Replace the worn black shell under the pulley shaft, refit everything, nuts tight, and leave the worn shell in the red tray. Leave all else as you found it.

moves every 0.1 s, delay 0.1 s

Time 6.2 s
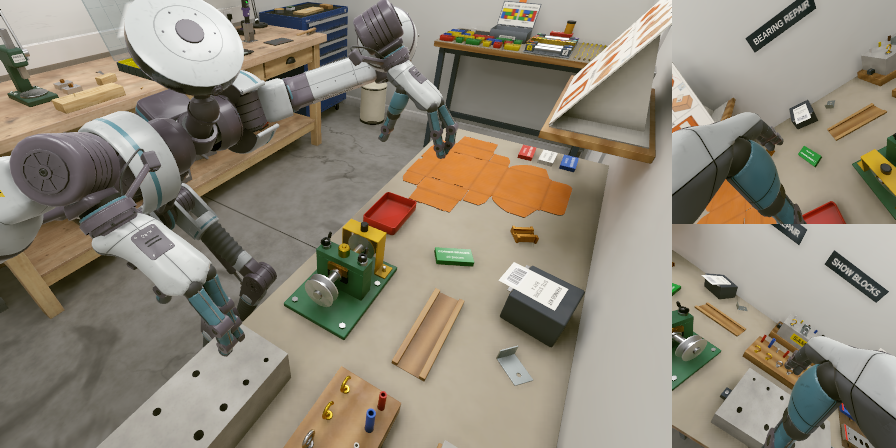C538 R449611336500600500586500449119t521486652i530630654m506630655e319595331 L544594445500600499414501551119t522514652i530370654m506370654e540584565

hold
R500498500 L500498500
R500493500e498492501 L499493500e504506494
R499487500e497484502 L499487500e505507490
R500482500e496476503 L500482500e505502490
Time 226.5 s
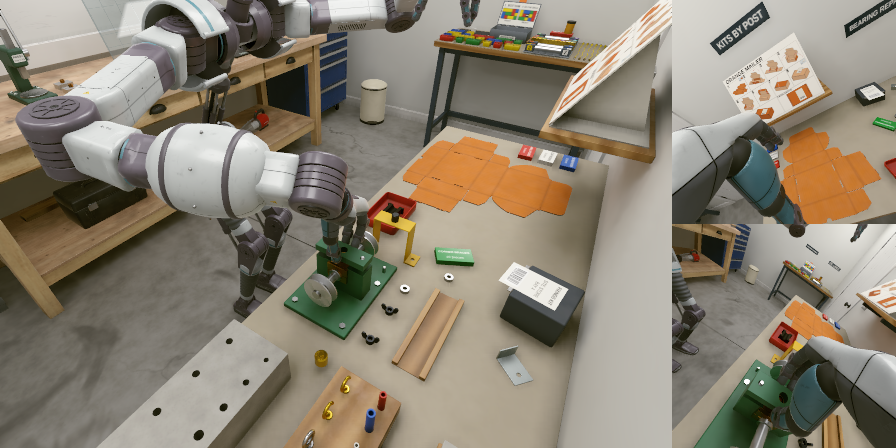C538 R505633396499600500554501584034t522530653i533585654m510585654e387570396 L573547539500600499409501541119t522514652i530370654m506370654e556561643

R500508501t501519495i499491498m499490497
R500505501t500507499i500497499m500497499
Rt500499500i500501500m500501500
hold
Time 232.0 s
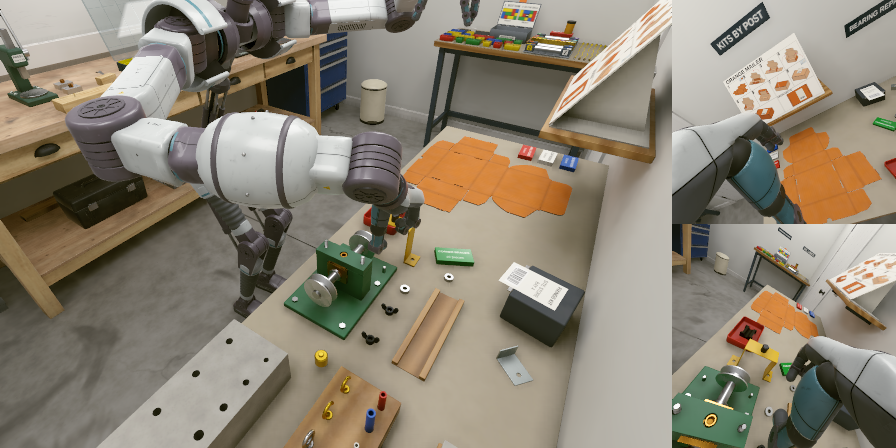C538 R531624393500600500569500572030t524523636i524592637m508554593e407570396 L572547539500600499409501541119t522514652i530370654m506370654e556561643

R517513498500503499500t500510498i501494499
R515517498499503499500t500508500i501495500
R511521499499503500500t500506500i500496500
R508522498500502500500t500501500i500496500
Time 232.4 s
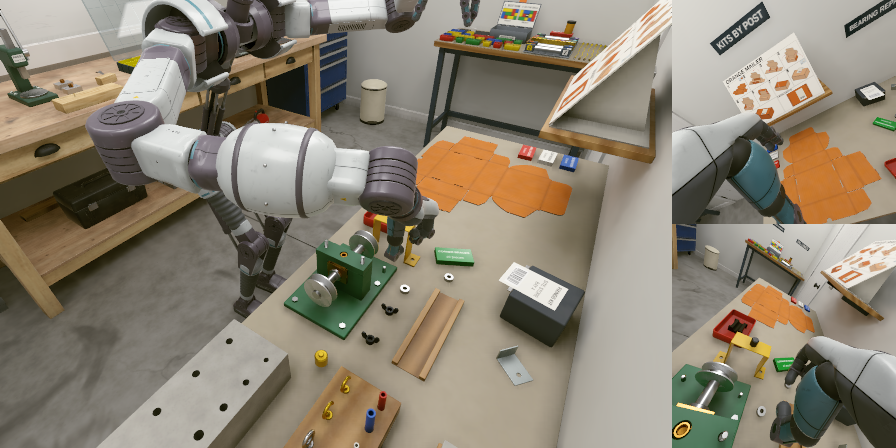C538 R538631393499600500572500569016t524533633i526583635m508554593e413573397 L572547539500600499409501541119t522514652i530370654m506370654e556561643

R506524499500501499500e506506501
R505525499500501499500t500501500
R505524499t500498500
R504523500500501500500t501502499i501496499m500500499
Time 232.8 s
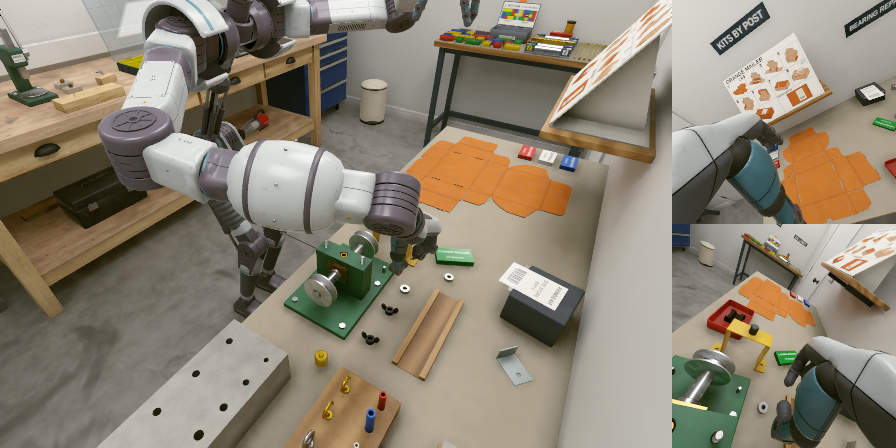C538 R540641392500600501574500568013t524534633i526580635m508554593e416576397 L572547539500600499409501541119t522514652i530370654m506370654e556561643

R504520500t500501500i500499500m501500500
R503518500499501500500t500501500i500499500m501500500
R502516500t500502501i500502501m500500501
R501514500
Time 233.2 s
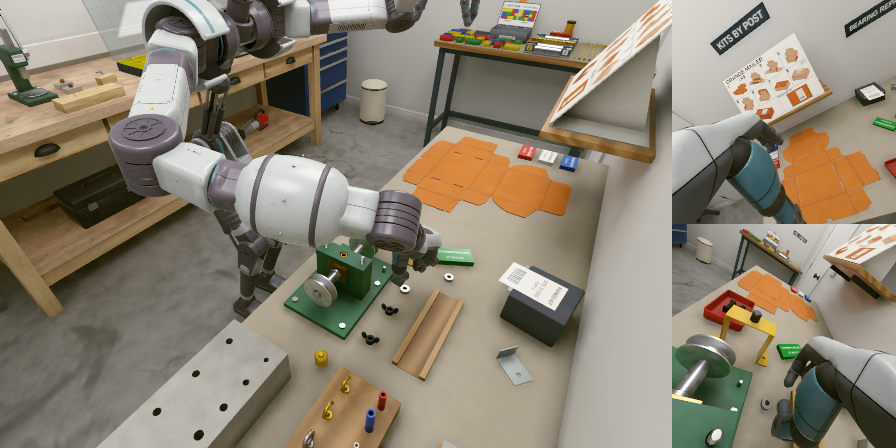C538 R542648392500600500574500567011t524535633i526579635m509554593e418580398 L572547539500600499409501541119t522514652i530370654m506370654e556561643

R501509499t500501500i500501500
R500506499
R499504500
hold
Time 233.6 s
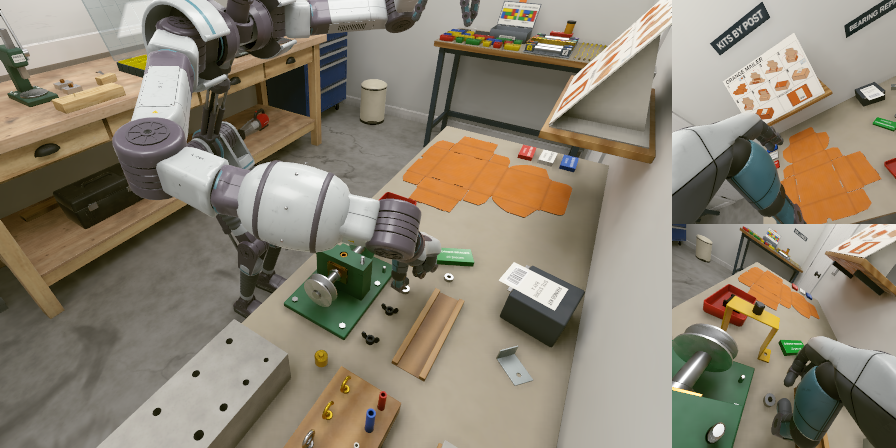C538 R542653392500600500574500567010t524536633i526580635m508554593e419582399 L572547539500600499409501541119t522514652i530370654m506370654e556561643

R500500500
hold
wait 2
R497505504
R494511507
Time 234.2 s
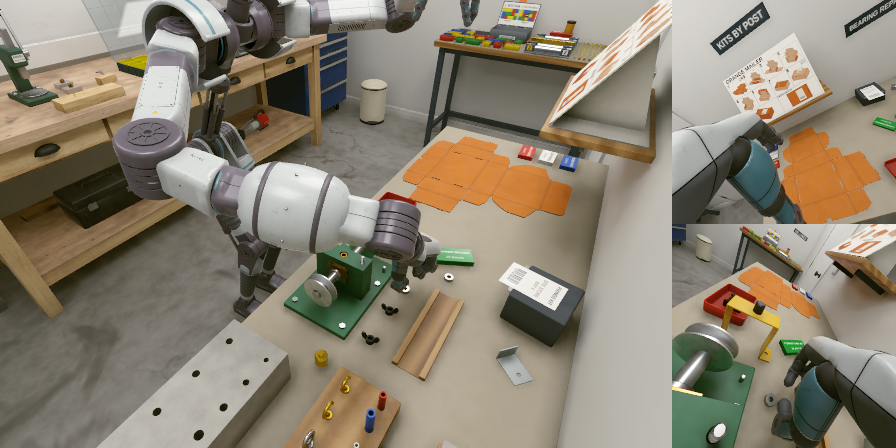C538 R542653392500600500574500567011t524536633i526580635m508554593e419582399 L572547539500600499409501541119t522514652i530370654m506370654e556561643

R494515506e494502500
R498515503501500499500e499501500
R500516501e501505501
R500518500500500500500
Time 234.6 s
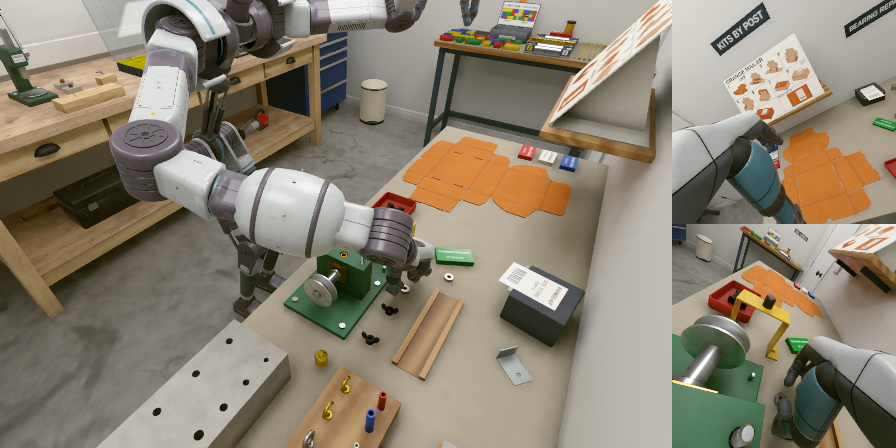C538 R540660394500600501574500567011t524536633i526580635m508554593e417582399 L572547539500600499409501541119t522514652i530370654m506370654e556561643

R500514500
R500511500
hold
hold
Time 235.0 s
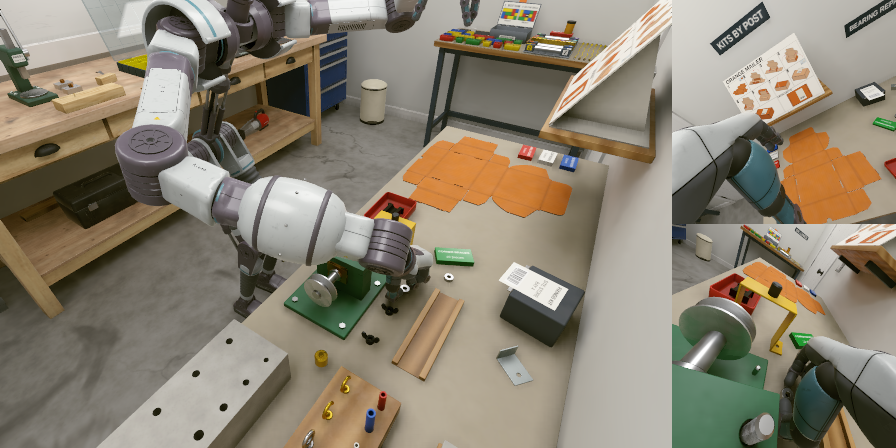C538 R540664394500600501574499567010t524536633i526579634m508554593e418585399 L572547539500600499409501541119t522514652i530370654m506370654e556561643

hold
hold
R498503499i499502502
R498502498t500501500i500500501
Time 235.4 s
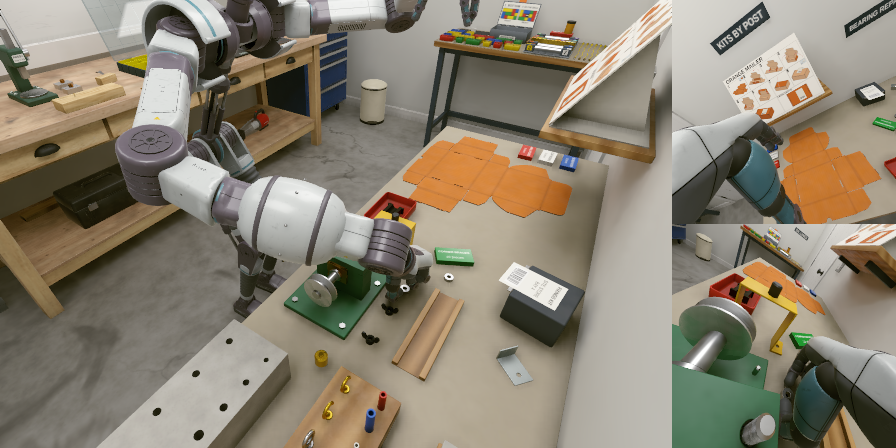C538 R540664394500600501575499567010t524536633i526579634m508554593e418585399 L572547539500600499409501541119t522514652i530370654m506370654e556561643

Rt500504500i500496501
hold
Rt500504500i500496501
Rt500499500i500501500
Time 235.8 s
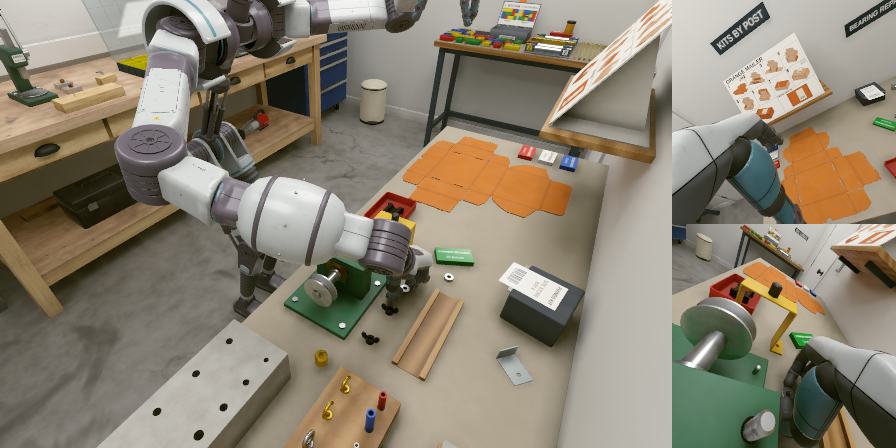C538 R540664394500600501574499567006t524539633i526577635m508554593e418585399 L572547540500600499409501541119t522514652i530370654m506370654e556561643

Rt500501499i500498499m500500498
Rt501505498i501495498m500499496
Rt501507497i501493498
Rm500500496
Rt501507497i501493498m500500496
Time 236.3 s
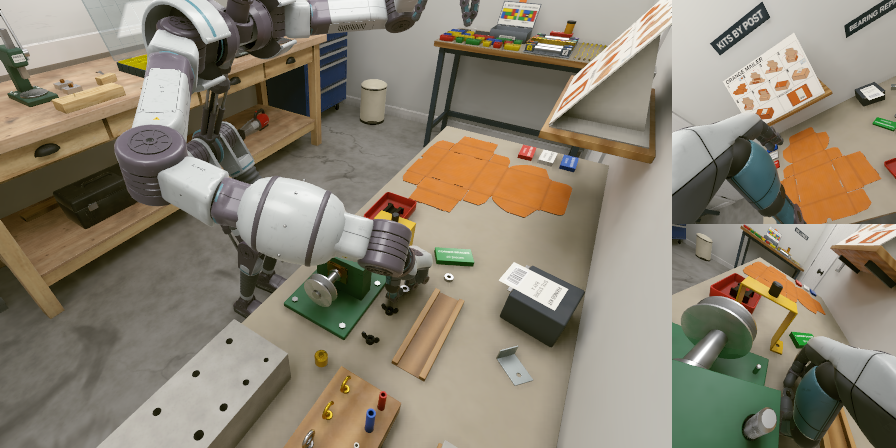C538 R540664394500600501575499567005t524539633i527576634m509553590e417585399 L572547539500600499409501541119t522514652i530370654m506370654e556561643

Rm500500496
Rt501508497m500500496
Rm500500496
R499501500
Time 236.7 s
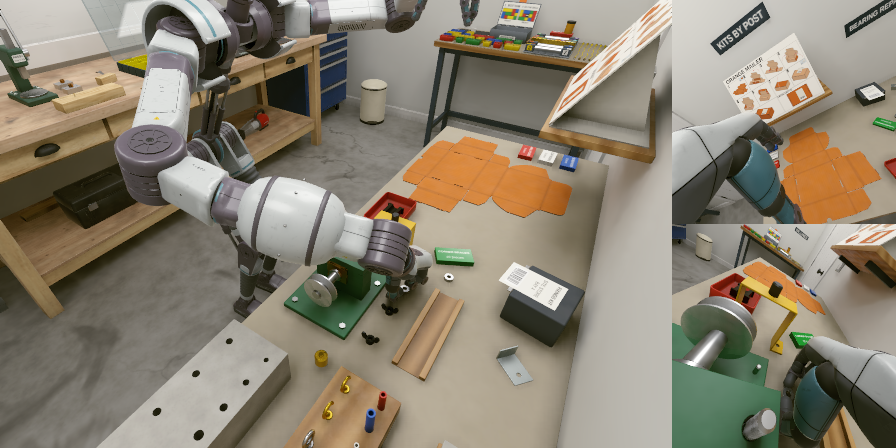C538 R540664394500600500574500567005t524539633i527576634m509554585e418585399 L572547539500600499409501541119t522514652i530370654m506370654e556561643

R499498500m500500496
R499495500
R500491500
R500488500m500502498
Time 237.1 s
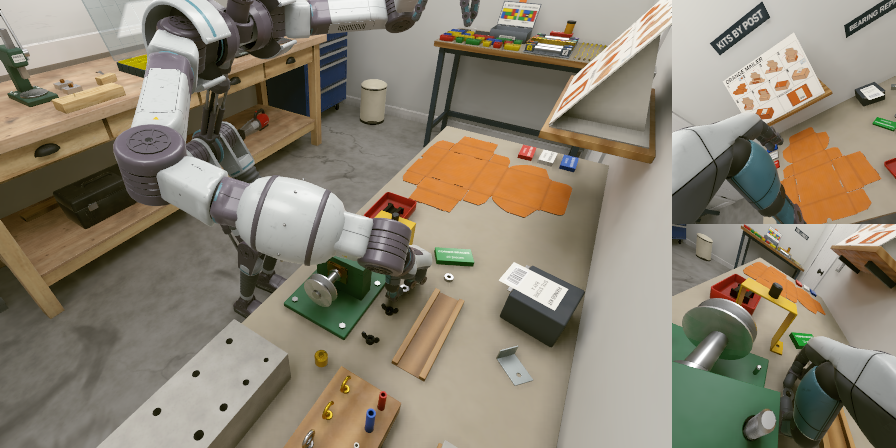C538 R540663394500600500574500567005t524539633i527575635m509554581e417585399 L573547539500600499409501541119t522514652i530370654m506370654e556561643

R500483500
R499476500
R495466501500499500500e492483496
R490458502500498500500
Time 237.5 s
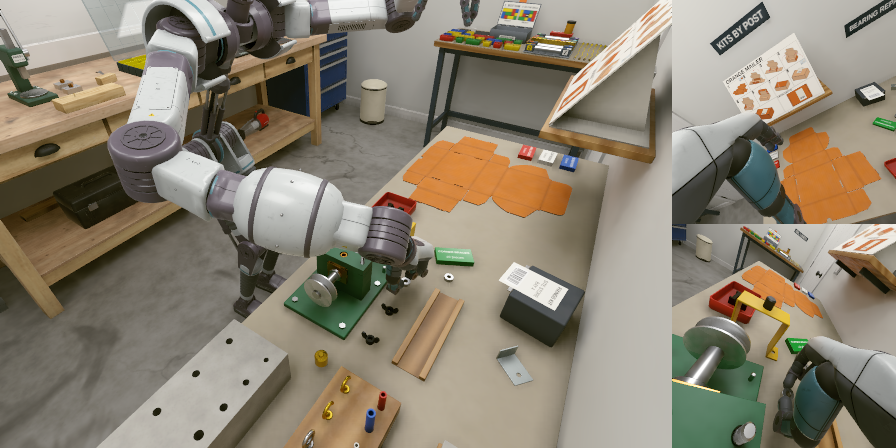C538 R540658394500600500574500567006t524539633i527575635m509556579e416583398 L572547539500600499409501541119t522514652i530370654m506370654e556561643

R485451503500498500500
R483452504501497500500
R484457503501497500500
R486465503501497501500e488485498
